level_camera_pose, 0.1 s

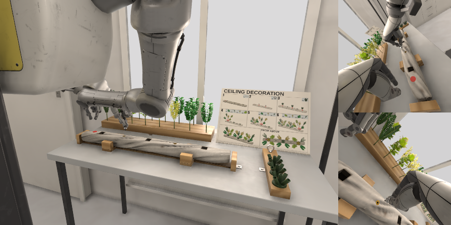R -211 313 902, 32 94 -14, 40 0 92, 0, tips 18 45 134, 19 54 135, 7 48 68, -11 47 60. L -405 312 1009, 0 100 0, -100 0 3, 1, tips 16 -38 135, 17 -63 136, 7 -47 80, -11 -44 72. Base. Camera 397, 0 27 96, 100 0 0
R447578475532594486540500592000t500500500i500500500m500500500r500500500 L399578502500600500400500503001t500500500i500500500m500500500r500500500 B500500500

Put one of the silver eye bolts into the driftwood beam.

R444581475531594486540500592000t502521491i503479490m500499500r500499500 Li500499501m500500501
